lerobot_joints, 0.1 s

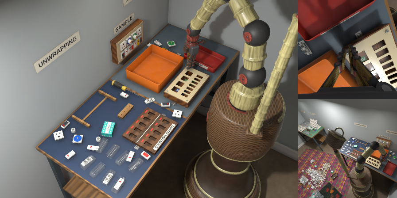R joints 44 12 38 104 0 26 -84, 366 -326 63, 0 0 -100, -64 77 0, 9. Torso joints 253. Base. Camera 248 1228 1474, 16 -64 -75, -97 -24 0
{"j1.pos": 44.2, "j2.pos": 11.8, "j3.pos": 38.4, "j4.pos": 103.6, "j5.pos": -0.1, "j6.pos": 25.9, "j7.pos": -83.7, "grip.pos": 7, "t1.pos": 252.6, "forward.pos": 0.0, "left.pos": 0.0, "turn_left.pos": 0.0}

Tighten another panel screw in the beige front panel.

{"j1.pos": 44.2, "j2.pos": 11.9, "j3.pos": 38.5, "j4.pos": 103.5, "j5.pos": -0.1, "j6.pos": 25.8, "j7.pos": -81.8, "grip.pos": 0, "t1.pos": 252.5, "forward.pos": 0.1, "left.pos": -0.2, "turn_left.pos": 0.0}
